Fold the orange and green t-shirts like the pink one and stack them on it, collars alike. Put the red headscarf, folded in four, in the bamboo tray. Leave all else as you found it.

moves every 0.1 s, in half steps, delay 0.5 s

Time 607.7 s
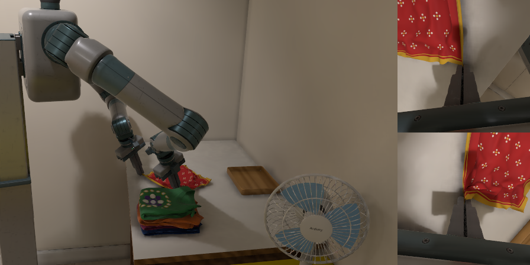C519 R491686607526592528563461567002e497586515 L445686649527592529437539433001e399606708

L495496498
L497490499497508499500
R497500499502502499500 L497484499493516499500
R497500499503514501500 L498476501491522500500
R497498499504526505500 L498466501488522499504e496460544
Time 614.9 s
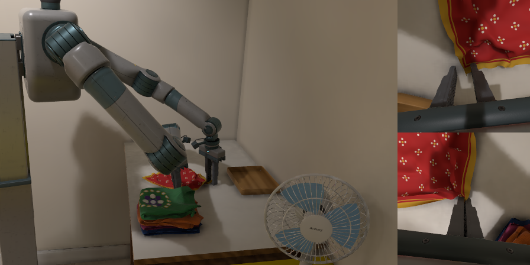C519 R490684607514598511562500422002e482606516 L527689639507600505438500578029e449581654

L492496501
hold
hold
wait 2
L495496502
L493496503500500500496
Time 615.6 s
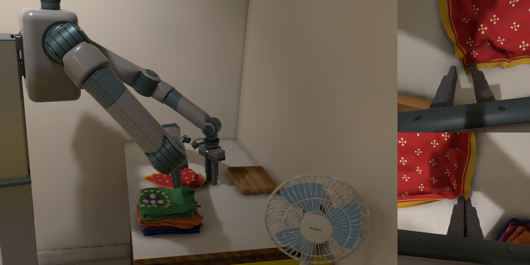C519 R490684607514598511562500422002e482606516 L527689639507600506438500578029e449581655

L492496506
L492496506500500500496
L492496506
L493496503500500500496
L493496503
L493496503500500500496
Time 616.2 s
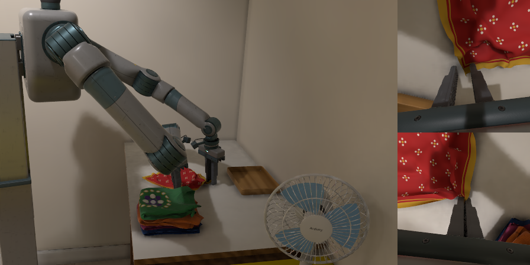C519 R490684607514598511562500422002e482606516 L526689640507600506438500578025e449581656

L492496506
L492496506500500500495
L492496506
L492496506
hold
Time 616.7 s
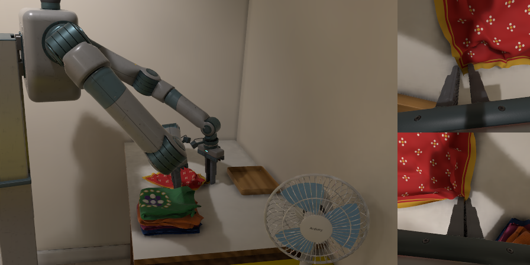C519 R490684607514598511562500422002e482606516 L526689640507600506438500578014e449580658

hold
hold
L496496500499500498497
hold
L496496500500500500506
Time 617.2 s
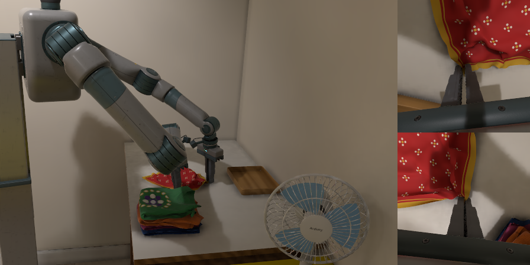C519 R490684607514598511562500422002e482606516 L525688642507600506438500578007e448580660

L496498500500500500500
L496498500
hold
L496496502500500500495
hold
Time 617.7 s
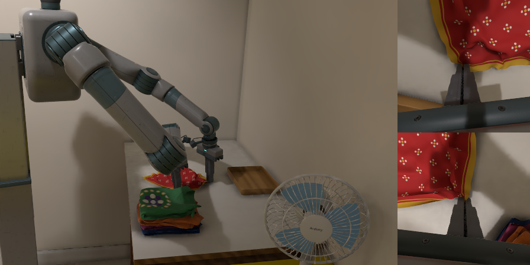C519 R490684607514598511562500422002e482606515 L525688642507600506438500578004e448580661

hold
hold
hold
hold
hold
hold
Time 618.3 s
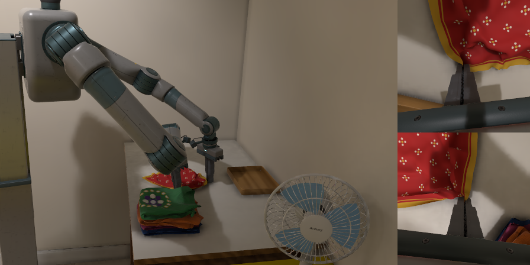C519 R490684607514598511562500422002e482606516 L525688642507600506438500578001e448580661

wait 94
R495490504 L495488502499500498500e504490509
R494482505497500499500 L493480503497500497500
R492476506 L493470508
R489474505495500498500 L492468510495500498500
R485472507 L492464510494500496500
R484470507495500498500 L491464513494500496500
R480468509495502498500 L489462514494502496500
R478466510494502496500 L487462515494502496500
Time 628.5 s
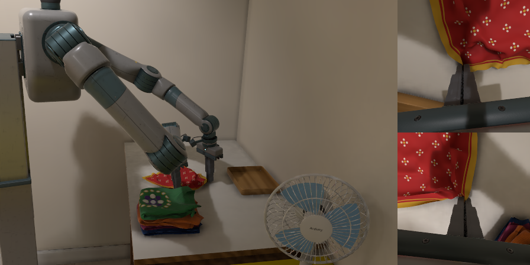C519 R489682607514598510562499422002e483606516 L524686642508600505438501578001e449577666

R477466513494502496500e510496531 L489460518493500494500
R475466513494500496500 L488460521493500494500
R473466517494500496500 L484460523493500494500
R470468520492500497500 L482460524493500494500e485472555
R469468523 L479464527491500495500
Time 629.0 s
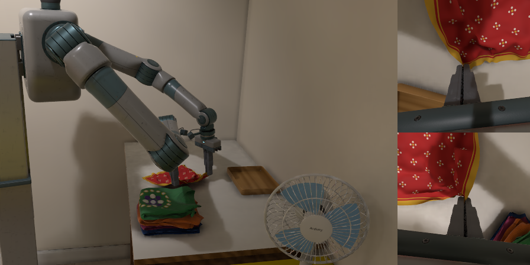C519 R486676609516598507561495421002e484606520 L523679645511599501439506579001e447572678

R467470524492500497500 L480466529491500495500
R466474526494502496500 L477468532491500495500
R466476531492500497500 L477470530493500494500
R467480535494502496500 L473474532493502494500
R468484536492500497500 L473478532493502494500
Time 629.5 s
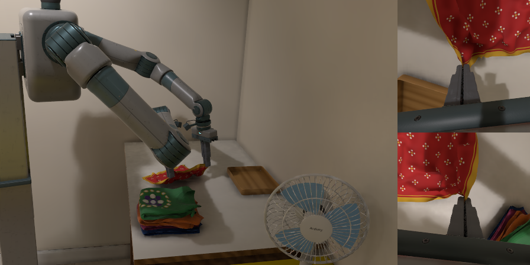C519 R481669613519598502561490422002e485606528 L520670649516599496439513578001e444565691

R466488537493500494500e503494569 L471484533491502495500
R467492539493500494500e513480573 L471488533491500495500
R467496539494502496500e519470575 L469494534490500493500
R469500538492502497500e514470575 L469498534492500493500
R468504536492502497500e509470573 L471504533490500493500
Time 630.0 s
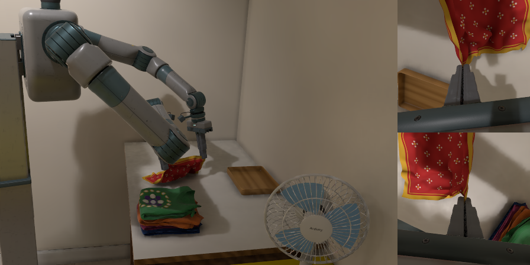C519 R474665619521598497560485422002e483608540 L515665657520598490440520578001e437561704

R468508536492500497500e506470572 L473508532491500495500
R468514536494500496500e503470569 L472512530491500495500
R473516532495500498500e501472565 L476514529493502494500
R479512523e500480544 L482512519
hold
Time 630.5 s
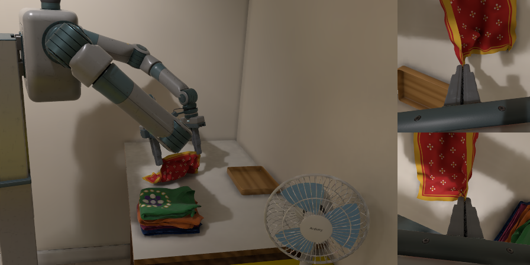C519 R467664628524597491559478422002e485603557 L509664664524596484441527576001e428561716

R496500500500500500500
L498498496
hold
hold
hold
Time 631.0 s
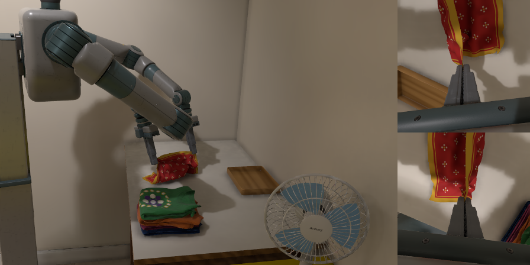C519 R462667635526596487559474423002e486598569 L505667670527594479443533575001e421564721

R499498498 L499498498
R501500497 L501498497
hold
hold
L498498496
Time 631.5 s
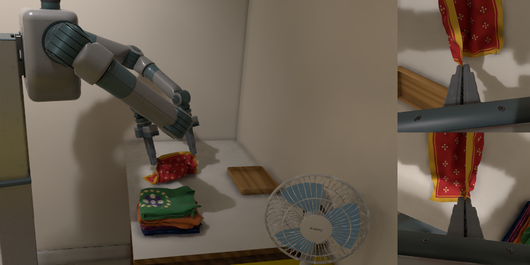C519 R462667634526596488559474423002e486598569 L505667670527594480443533575001e421564721

hold
hold
hold
hold
hold
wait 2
